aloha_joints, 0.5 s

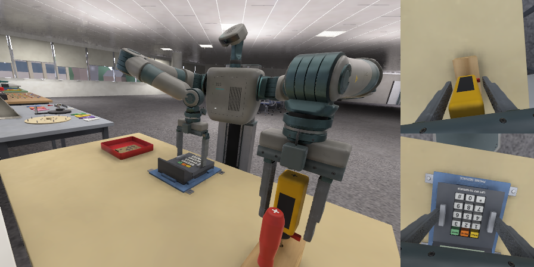R joints 103 17 -112 119 -88 68 -69, 466 -18 54, 0 0 -100, 19 98 0, 125. L joints 98 36 -102 59 100 -87 9, 761 365 131, 0 0 -100, 24 97 0, 72. Torso joints 644. Base. Camera 1103 351 376, -85 -44 -27, -47 88 5
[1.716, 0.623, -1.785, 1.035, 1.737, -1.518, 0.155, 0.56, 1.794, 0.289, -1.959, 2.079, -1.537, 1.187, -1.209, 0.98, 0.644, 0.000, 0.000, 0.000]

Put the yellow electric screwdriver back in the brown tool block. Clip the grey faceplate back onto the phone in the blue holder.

[1.749, 0.613, -1.771, 1.010, 1.747, -1.567, 0.142, 0.60, 1.774, 0.287, -1.970, 2.070, -1.556, 1.179, -1.209, 0.90, 0.643, 0.000, 0.000, 0.000]
